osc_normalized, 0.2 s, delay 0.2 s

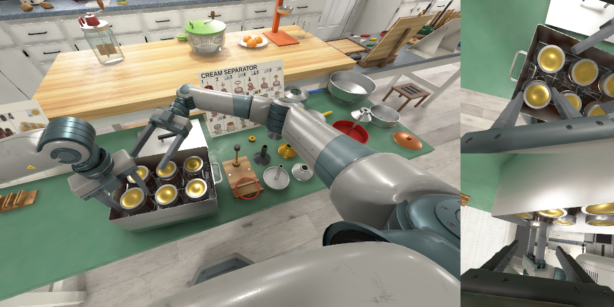R 505 118 218, -70 66 -25, -69 -73 0, 100. L 429 191 150, 0 0 -100, 40 -92 0, 73. Base. Camera 128 -22 653, 58 -20 -79, -32 -95 0

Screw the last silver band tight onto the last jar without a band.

[0.000, 0.000, 0.000, 0.000, 0.000, 0.000, -0.56, 0.001, 0.001, -0.028, 0.000, 0.000, 0.000, 0.02, 0.000, 0.000, 0.000]
